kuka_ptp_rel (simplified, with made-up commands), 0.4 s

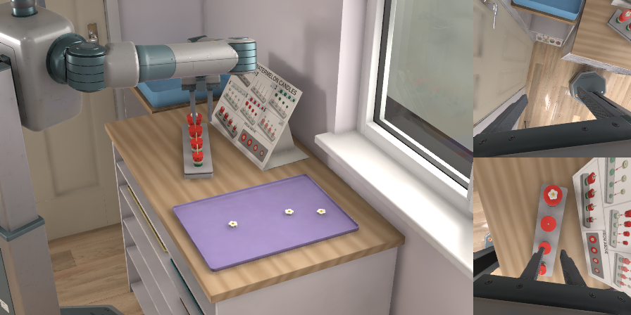R joints 84 25 -103 96 -97 75 23, 605 -89 152, 1 1 -100, 76 -65 0, 42. L joints 23 101 -7 118 107 -100 26, 385 546 435, 0 0 -100, 0 -100 0, 128. Torso joints 882. Base. Camera -868 -1659 1238, 63 60 -50, 69 -73 -1

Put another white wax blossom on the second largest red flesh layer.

R: PTP_REL {A1 -0.77, A2 11.85, A3 -3.06, A4 11.77, A5 -4.77, A6 -2.19, A7 0.96}
L: PTP_REL {A1 0.14, A2 -0.09, A3 -0.34, A4 -0.03, A5 -0.16, A6 0.11, A7 -0.08}
SET_torso({t1 1.3})
